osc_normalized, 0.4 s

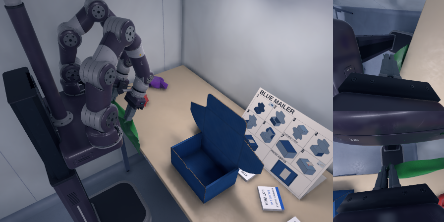R 211 -44 180, -49 0 -87, -8 100 4, 10. L 210 148 173, -49 0 -87, 87 0 -49, 2. Base. Camera -65 -870 951, 38 65 -66, 85 -53 -3

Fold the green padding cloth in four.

[0.011, 0.000, -0.282, -0.001, 0.115, 0.004, 0.85, 0.012, -0.001, -0.283, 0.004, 0.111, -0.001, 0.94, 0.000, 0.000, 0.000]
